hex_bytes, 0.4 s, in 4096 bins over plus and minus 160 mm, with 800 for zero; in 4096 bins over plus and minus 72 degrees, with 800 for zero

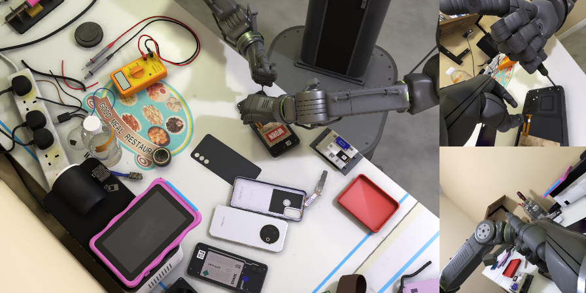R 112 1250 699, 88 -9 -46, -47 -11 -88, 0, tips 58 78 67, 19 37 50, 4 35 44, -10 35 40, -24 33 47. L 37 1343 646, -19 98 7, 92 20 -33, 6, tips 12 -26 104, 13 -52 106, 5 -36 63, -8 -34 56, -18 -33 50. Base. Camera 1380, -3 92 39, 100 3 0

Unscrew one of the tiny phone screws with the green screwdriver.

81974E7CF9B9833823FFF800800800800800800800800800800800800800800800800800800800800800ED7800800800800800800800800800800800800800800800800800800
